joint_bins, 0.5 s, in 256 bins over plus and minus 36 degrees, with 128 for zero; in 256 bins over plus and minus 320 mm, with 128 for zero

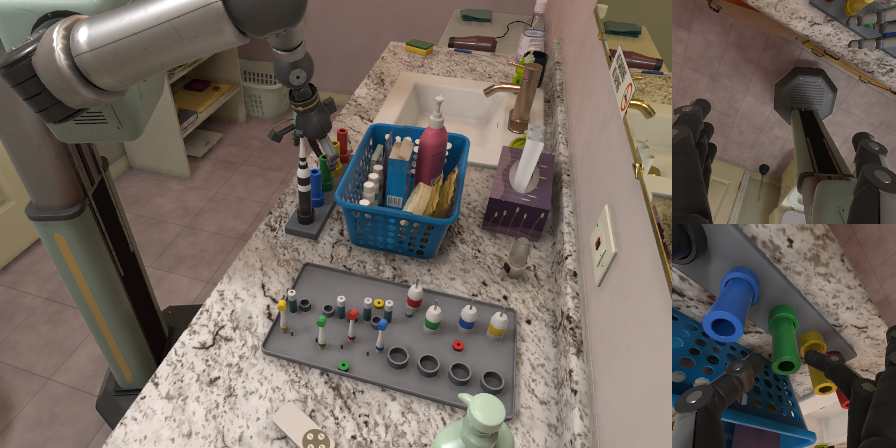R joints 114 18 -116 122 -56 -5 73, 464 -11 105, 24 17 -96, -47 88 4, 37, tips 0 -28 145, 23 93 137, 0 27 147, -23 93 137. L joints 159 49 -107 140 -80 56 -91, 301 207 345, 0 0 -100, 0 -100 0, 126, tips 0 76 145, 23 -74 147, 0 -74 147, -23 -74 147. Torso joints 762. Base. Camera 432 -914 670, 5 76 -64, 100 -6 0

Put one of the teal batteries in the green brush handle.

159 144 146 128 110 180 157 57 128 130 128 128 130 126 128 126 128 128 130 127 128 128 128 128 128 128 128 255 128 128 128 128 128 128 128 128 128 128 128 128 128 128 128 128
